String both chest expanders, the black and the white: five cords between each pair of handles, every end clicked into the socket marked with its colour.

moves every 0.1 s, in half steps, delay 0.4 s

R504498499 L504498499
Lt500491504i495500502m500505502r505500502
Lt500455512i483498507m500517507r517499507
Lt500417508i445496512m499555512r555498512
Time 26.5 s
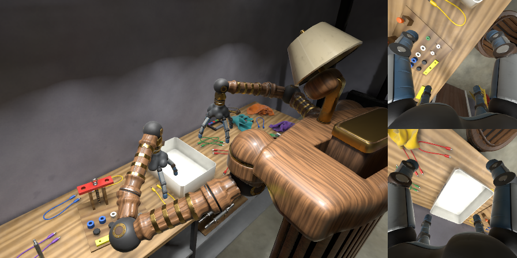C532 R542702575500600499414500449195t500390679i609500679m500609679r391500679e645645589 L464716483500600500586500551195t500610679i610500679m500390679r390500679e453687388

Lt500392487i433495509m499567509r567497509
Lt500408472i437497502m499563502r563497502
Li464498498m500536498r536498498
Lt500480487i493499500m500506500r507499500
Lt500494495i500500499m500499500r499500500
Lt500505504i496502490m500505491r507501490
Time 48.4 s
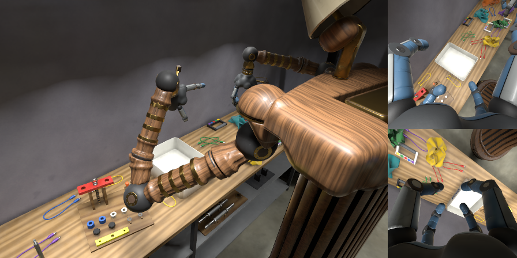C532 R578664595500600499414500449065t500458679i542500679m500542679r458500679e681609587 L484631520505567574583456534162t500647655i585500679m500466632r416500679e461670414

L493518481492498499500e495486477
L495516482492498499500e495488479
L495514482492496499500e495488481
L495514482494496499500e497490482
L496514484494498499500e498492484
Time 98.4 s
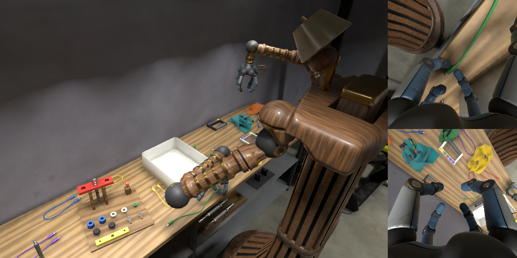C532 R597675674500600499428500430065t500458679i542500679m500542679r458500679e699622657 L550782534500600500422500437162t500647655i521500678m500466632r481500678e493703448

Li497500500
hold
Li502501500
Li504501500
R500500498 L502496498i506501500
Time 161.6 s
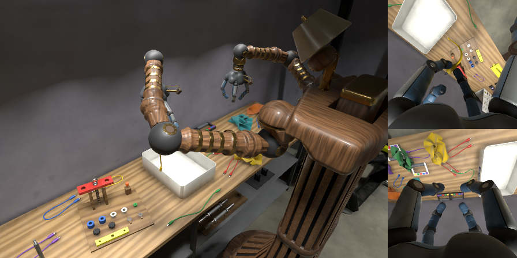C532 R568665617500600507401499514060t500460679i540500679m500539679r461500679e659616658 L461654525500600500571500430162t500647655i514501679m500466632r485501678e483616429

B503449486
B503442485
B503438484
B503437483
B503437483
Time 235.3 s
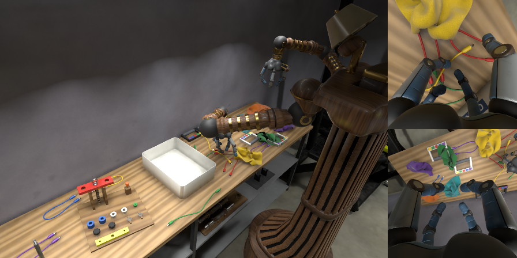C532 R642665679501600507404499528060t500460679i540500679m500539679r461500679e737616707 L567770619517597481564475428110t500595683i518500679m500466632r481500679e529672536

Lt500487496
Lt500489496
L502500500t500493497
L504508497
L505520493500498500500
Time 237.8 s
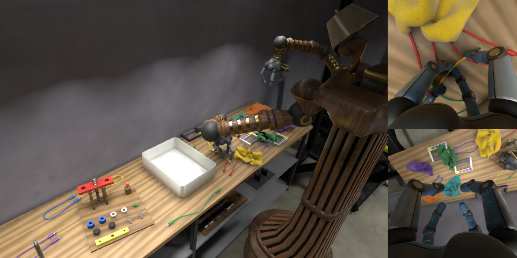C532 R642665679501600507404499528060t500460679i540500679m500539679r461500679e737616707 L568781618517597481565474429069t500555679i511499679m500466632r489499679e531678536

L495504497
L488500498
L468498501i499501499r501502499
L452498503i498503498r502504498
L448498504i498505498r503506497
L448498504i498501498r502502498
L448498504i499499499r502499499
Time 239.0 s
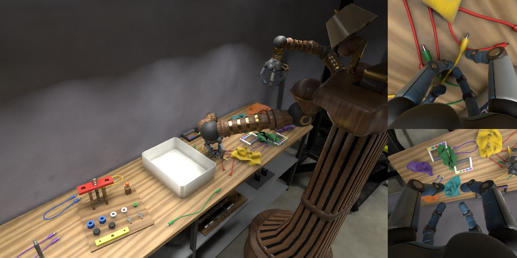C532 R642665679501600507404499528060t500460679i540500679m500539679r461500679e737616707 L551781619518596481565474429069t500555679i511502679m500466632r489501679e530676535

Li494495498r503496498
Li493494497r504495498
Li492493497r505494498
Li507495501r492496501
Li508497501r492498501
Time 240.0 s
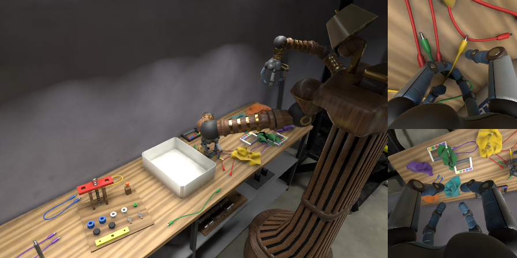C532 R642665679501600507404499528060t500460679i540500679m500539679r461500679e737616707 L547781619518597481565474429069t500555679i512498678m500466632r486498678e530675535

Li499497502r504497501
Li492492499r508492500
Li492488499r508489499
Li492487499r508490499
Li497492500r503493500
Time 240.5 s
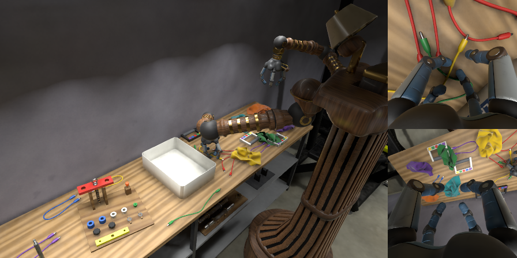C532 R642665679501600507404499528060t500460679i540500679m500539679r461500679e737616707 L547782619517597481565474429069t500555679i521505679m500466632r477504679e530675535

Li504498503r497499502
hold
hold
Li508511501r491510501
Li508513501r492513500
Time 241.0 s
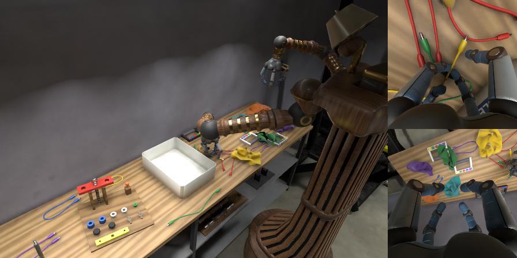C532 R642665679501600507404499528060t500460679i540500679m500539679r461500679e737616707 L547781619517597481565474429069t500555679i511494678m500466632r488494678e530675535

L504492497i508513500r492513500
L504476499i509509501r492508501
L504460499500512502500i504498501r498497501
L508450497502528502500i501493501r502492501
L516458496504548501500i498491500r504491500
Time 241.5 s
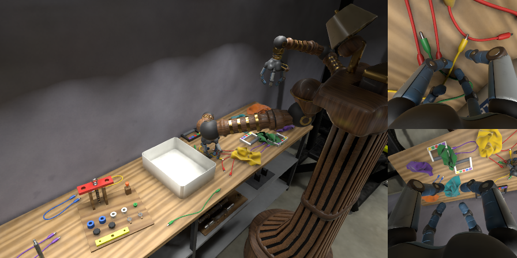C532 R642665679501600507404499528060t500460679i540500679m500539679r461500679e737616707 L547782619518597481565474429069t500555679i517505679m500466632r481505678e530675535

L517476493504564501500e494470517
L521488493504572501500e495470521
L519488493506574501500e496474515
L521490493506574499500i499499500e495474509
L519492493506574499500e495472507
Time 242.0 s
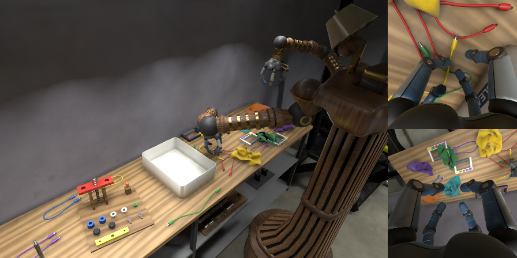C532 R642665679502600507404499528060t500460679i540500679m500539679r461500679e737616707 L548772619511597480543477413069t500555679i521502679m500466632r479501679e528669535

L521494491506574499500e496478503
L521494491506574497500e498482498
L519498489505574495500e497480496
L519498491505574495500e497478496
L519498491505574495500e497478494
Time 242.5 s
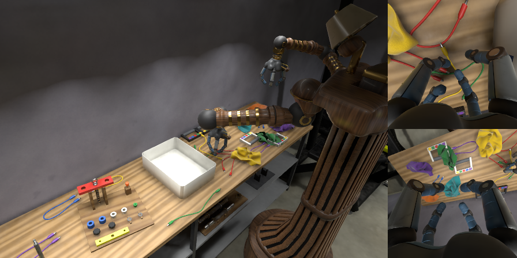C532 R642665679501600507404499528060t500460679i540500679m500539679r461500679e737616707 L553770617496599483474483405069t500555679i520500679m500466632r480500679e527661537

L519498491505572493500e497476492
L519498489503572493500
L519496491503574493500
L519498491501574494500
L517500491499574492500e499476506
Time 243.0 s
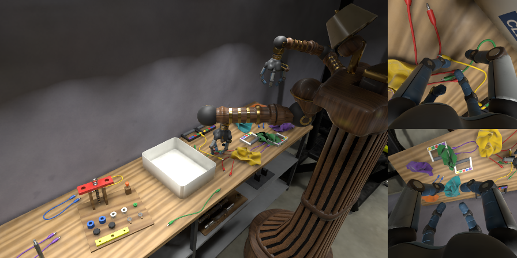C532 R642665679502600507404499528060t500460679i540500679m500539679r461500679e737616707 L558769615492599493417490446069t500555679i519500679m500466632r480500679e526654534

L517500493499570492500e500474512
L517500493499564494500e500478512
L513498494499550496500e499482510
L509498495499532496500e499488506
L504496497500516498500
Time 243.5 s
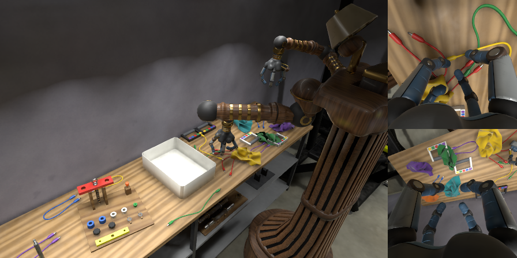C532 R642665679502600507404499528060t500460679i540500679m500539679r461500679e737616707 L562769613496600499401497514069t500555679i519500679m500466632r480500679e525647533

hold
hold
hold
hold
hold
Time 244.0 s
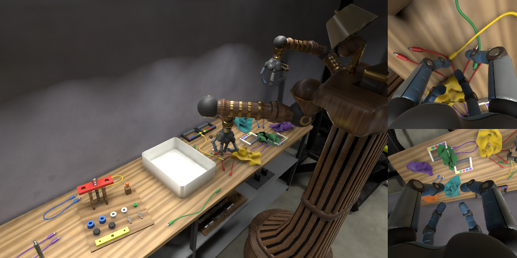C532 R642665679501600507404499528060t500460679i540500679m500539679r461500679e737616707 L565769612499600499412500547069t500555679i519500679m500466632r480500679e525642535

hold
Lt500525500
Lt500525501
Lt500529499
Lt500529496
Lt500529494
Lt500528491
Lt500522492
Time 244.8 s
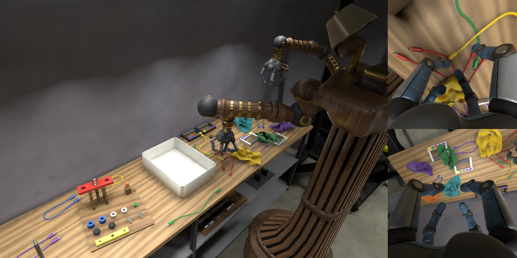C532 R642665679501600507404499528060t500460679i540500679m500539679r461500679e737616707 L565769612499600499411500546092t500577680i519500679m500466632r480500679e525642535

Lt500516494
Lt500510497
Lt500508497
Lt500508497
Lt500508497
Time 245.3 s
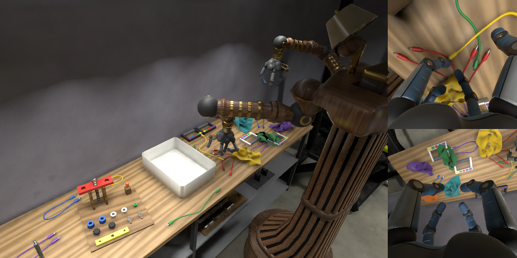C532 R642665679501600507404499528060t500460679i540500679m500539679r461500679e737616707 L565769612499600499411500546133t500619670i519500679m500466632r480500679e525642535

Lt500489509
Lt500499503
Lt500512492
Lt500520486
Lt500516488
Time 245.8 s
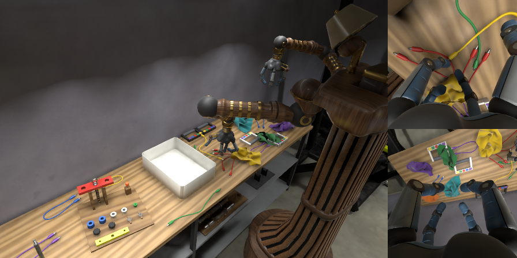C532 R642665679501600507404499528060t500460679i540500679m500539679r461500679e737616707 L565769612499600499411500546147t500632665i519500679m500466632r480500679e525642535

Lt500509493
hold
hold
hold
hold
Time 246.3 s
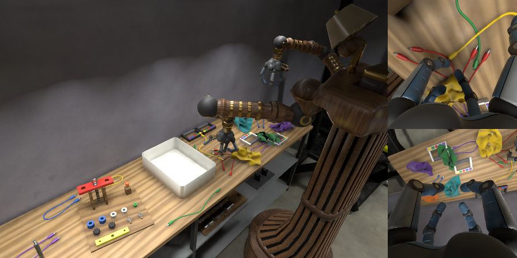C532 R642665679501600507404499528060t500460679i540500679m500539679r461500679e737616707 L565769612499600499411500546160t500645657i519500679m500466632r480500679e525642535

L498508498502502500500
L490520499502504500500
L484532498500506498500
L482538499500506500500
L490536499502504500500
L496530499
L500524498
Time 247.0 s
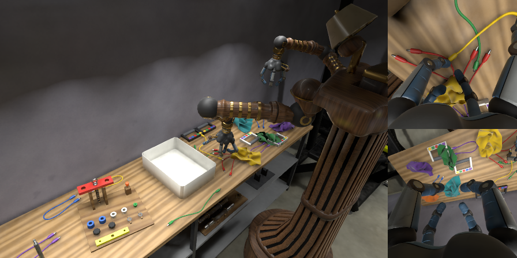C532 R642665679501600507404499528060t500460679i540500679m500539679r461500679e737616707 L564772612500600500412500548163t500648655i519500679m500466632r480500679e525643534

L502518498
L502508500
L502506500i502500500
Li503500500
Li504501501r499500500
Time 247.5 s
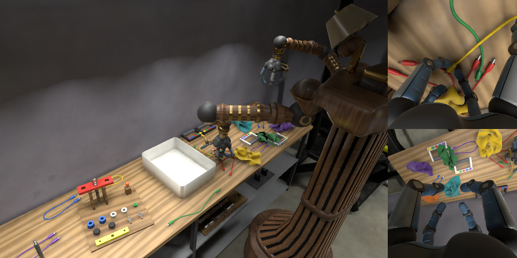C532 R642665679501600507404499528060t500460679i540500679m500539679r461500679e737616707 L560781612501600500414500551163t500648655i519500679m500466632r480500679e525650534

Li492500499r508500499
Li489501496r512500495
hold
Li497500499r505500497
Li498500500r504500498
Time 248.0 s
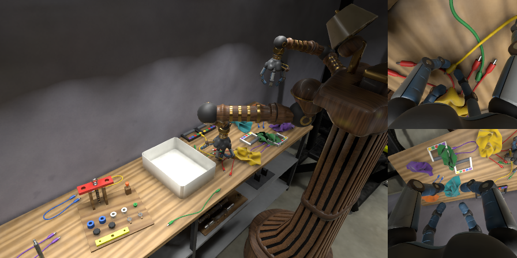C532 R642665679501600507404499528060t500460679i540500679m500539679r461500679e737616707 L561782613501600501414500551163t500648655i520500678m500466632r481500678e525651535

Li499500500r503500499
Li500500501
hold
hold
hold
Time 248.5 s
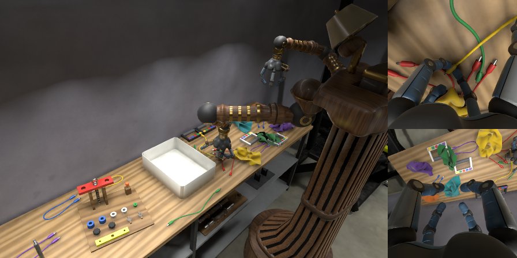C532 R642665679501600507404499528060t500460679i540500679m500539679r461500679e737616707 L560782612500600500414500550163t500648655i515500677m500466632r486500677e525651535

hold
L502502500
L502500500
hold
L502500498r504500498
Lr507500497
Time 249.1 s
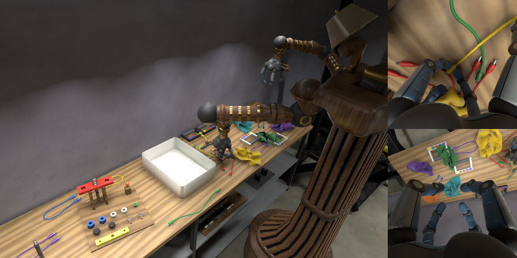C532 R642665679501600507404499528060t500460679i540500679m500539679r461500679e737616707 L560782612500600500414500550163t500648655i515500678m500466632r486500678e525651535

Lr508500496
Lr509500496
Li489500496r512500495
Li485500492r515500491
hold
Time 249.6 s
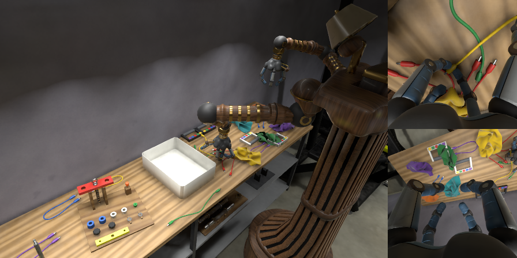C532 R642665679501600507404499528060t500460679i540500679m500539679r461500679e737616707 L560782612501600501414500551163t500648655i515500678m500466632r486500678e525651535

Lr515500490
hold
hold
Li487500492
hold
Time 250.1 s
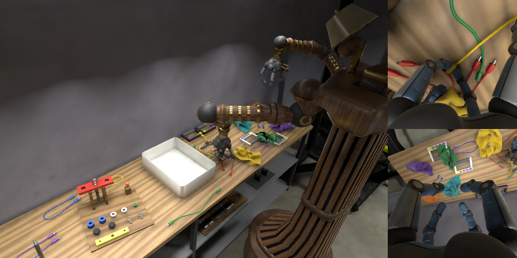C532 R642665679501600507404499528060t500460679i540500679m500539679r461500679e737616707 L560782612500600501414500550163t500648655i515500678m500466632r487500678e525650534

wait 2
L500486500
L497472505500498500500
L492454515500488500500e499472506
L490446526500472500500e499472510
L492458540500452500500e501492520
L495480551500434500500
L496492555500426500500
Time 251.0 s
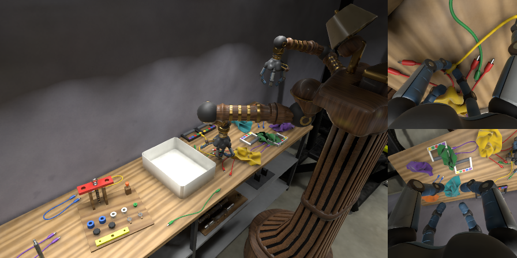C532 R642665679502600507404499528060t500460679i540500679m500539679r461500679e737616707 L560779613500600501413500550163t500648655i515500678m500466632r487500677e525649534

L496492555500426500500
L498492555500426500500e508528543
L496494555500426502500e509524545
L496496555500426502500e508524541
L498496555502426500500e510526543
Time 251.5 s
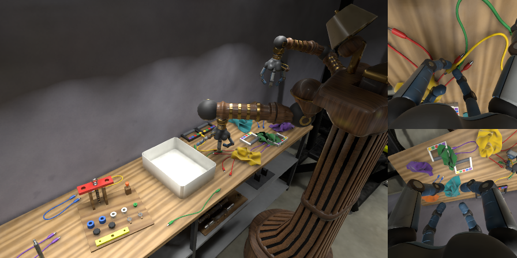C532 R642665679501600507404499528060t500460679i540500679m500539679r461500679e737616707 L557771624500600501400500502163t500648655i515500678m500466632r487500677e525648539

L498494555502426500500
L496496555502428502500
L496498555500428502500e515524546
L496498553500426500500e518522550
L496496555502426500500e517520544
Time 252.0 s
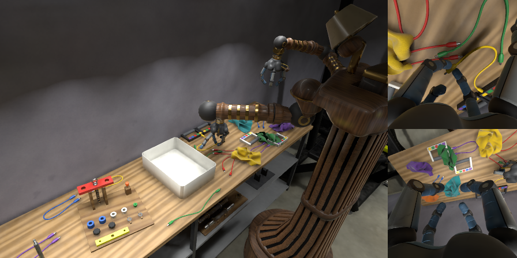C532 R642665679501600507404499528060t500460679i540500679m500539679r461500679e737616707 L556769640500600500424500435163t500648655i515500678m500466632r487500677e528655549

L496496555502426502500e519522548
L496496555502426502500e522524551
L496496553502426500500e521518549
L498496553502426500500e523518549
L496496553502430502500e526518551
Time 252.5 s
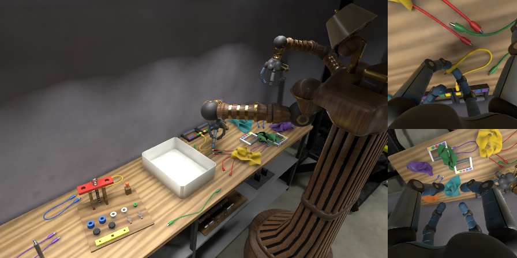C532 R642665679502600507404499528060t500460679i540500679m500539679r461500679e737616707 L554769656500600500486500401163t500648655i515500678m500466632r487500677e531661561

L493502546500442502500e525516547
L491508538500456502500e524518539
L484518531502476502500e523522533
L479528525e522522529
L480528517e520522525
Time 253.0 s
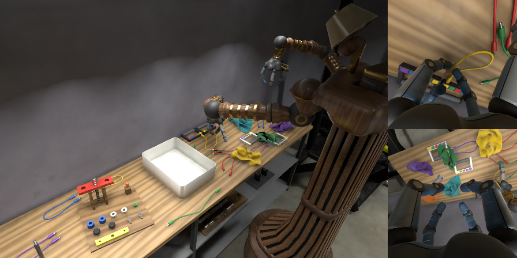C532 R642665679501600507404499528060t500460679i540500679m500539679r461500679e737616707 L552768672500600500555500416163t500648655i515500678m500466632r487500677e537665573

L486520512e517518522
L491508505e510508515
Le505504509
hold
L502498498
